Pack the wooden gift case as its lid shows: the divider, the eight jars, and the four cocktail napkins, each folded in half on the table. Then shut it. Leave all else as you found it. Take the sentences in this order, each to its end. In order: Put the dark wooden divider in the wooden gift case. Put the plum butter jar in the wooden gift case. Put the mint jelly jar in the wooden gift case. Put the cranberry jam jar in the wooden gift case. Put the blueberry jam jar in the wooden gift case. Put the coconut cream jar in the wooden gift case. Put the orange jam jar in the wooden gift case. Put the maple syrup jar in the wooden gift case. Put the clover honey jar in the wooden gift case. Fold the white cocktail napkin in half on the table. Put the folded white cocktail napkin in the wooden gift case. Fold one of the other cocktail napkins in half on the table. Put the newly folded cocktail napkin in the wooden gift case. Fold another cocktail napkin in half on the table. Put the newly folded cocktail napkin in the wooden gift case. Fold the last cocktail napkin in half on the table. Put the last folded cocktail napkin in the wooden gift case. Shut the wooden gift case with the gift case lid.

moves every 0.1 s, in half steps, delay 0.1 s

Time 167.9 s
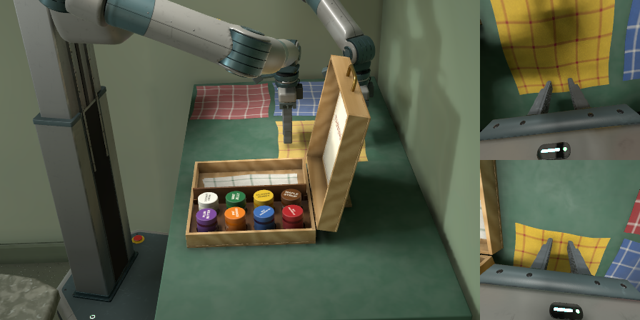C532 R523736659500600500501500600039e495636586 L572736658500600500501500600041e527627718

R499508498 L498508499
R498508499 L498504499
R498506499 L498504501
hold
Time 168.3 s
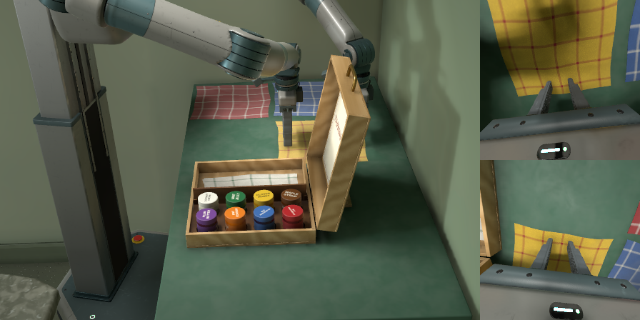C532 R523738659500600500501500600039e494637586 L572738658500600500501500600041e527628717

L498502501500500500497
L498502501500500500496
L498502501500500500509
hold
hold
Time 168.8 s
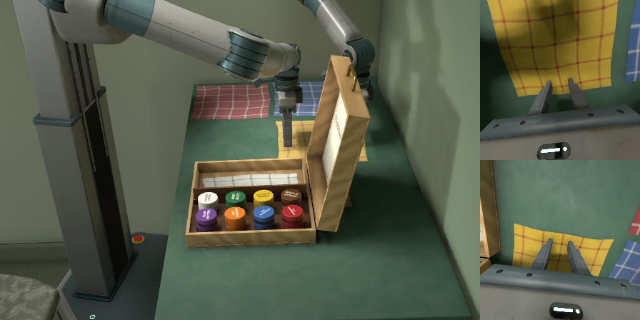C532 R523739659500600500501500600039e494637586 L572738658500600500501500600041e527629717

R498500501
hold
hold
L496502501
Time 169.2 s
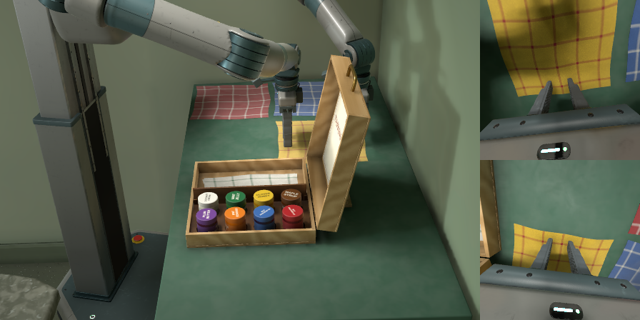C532 R523739659500600500501500600039e494637586 L572738658500600500501500600040e527629717

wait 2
R498500501500500500497 L496502501500500500496
hold
R498502499
hold
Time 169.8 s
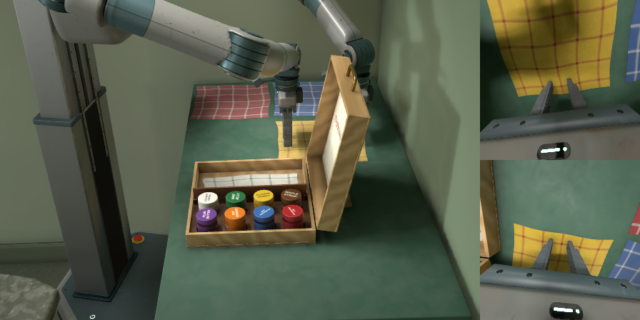C532 R523739659500600500501500600036e494637587 L572738658500600500501500600036e527629717

R498502499500500500496 L496502499500500500496
hold
R498502499500500500497 L498502499500500500496
hold
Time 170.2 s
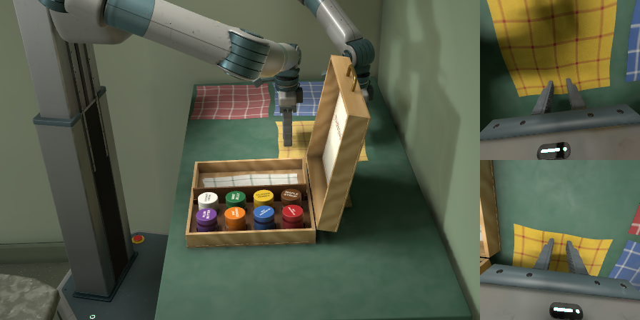C532 R523739659500600500501500600029e494637586 L572738658500600500501500600029e527629717

R498502499500500500496 L496502501500500500497
hold
R498502501500500500496 L496502501500500500496
hold
